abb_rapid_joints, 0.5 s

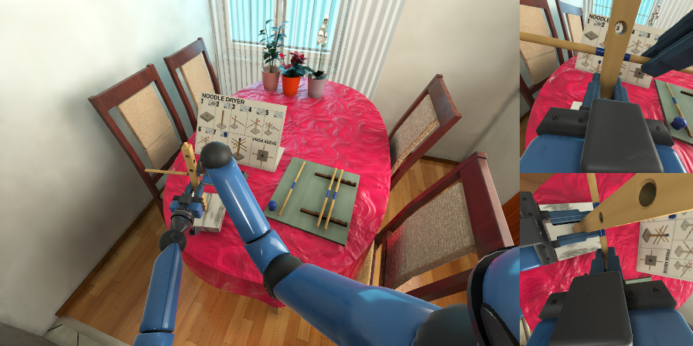R joints -21 36 91 -6 -92 -54, 688 -1 218, 56 11 -82, 80 -31 51, 8. L joints -11 12 84 59 -12 -58, 710 53 166, 93 -36 0, -36 -93 0, 23. Torso joints 610. Base. Head -14 45. Camera 110 -20 782, 69 -18 -70, -25 -97 0
T_ROB_R: MoveAbsJ [-21.5,35.6,90.7,-5.9,-91.8,-54.2], vmax, fine, tool0;
T_ROB_R: g_MoveTo 8.3;
T_ROB_L: MoveAbsJ [-11.0,11.8,84.5,58.5,-12.0,-57.9], vmax, fine, tool0;
T_ROB_L: g_MoveTo 23.2;
Set_torso [610.1];
Set_base [0.0,0.0,0.0];
Set_head [-14.3,44.7];

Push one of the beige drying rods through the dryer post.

T_ROB_R: MoveAbsJ [-21.4,35.5,90.7,-5.8,-91.8,-54.3], vmax, fine, tool0;
T_ROB_R: g_MoveTo 24.4;
T_ROB_L: MoveAbsJ [-11.0,11.7,84.6,58.5,-12.0,-57.9], vmax, fine, tool0;
T_ROB_L: g_MoveTo 0.0;
Set_base [0.1,0.1,0.0];
